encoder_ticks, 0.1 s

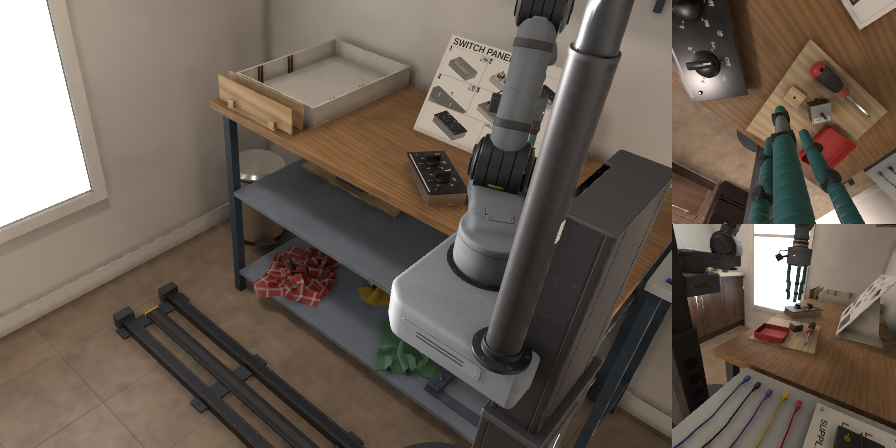R joints 59 10 16 120 -13 51 -81, 250 -414 995, 1 0 -100, -4 -100 0, 45. Torso joints 789. Base. Camera -267 805 1745, 52 -61 -60, -73 -68 5
2721,2162,2230,3414,1902,2631,1129,45,789,0,0,2048

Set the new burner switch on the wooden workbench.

2784,2175,2285,3363,1900,2620,1065,45,789,0,0,2048
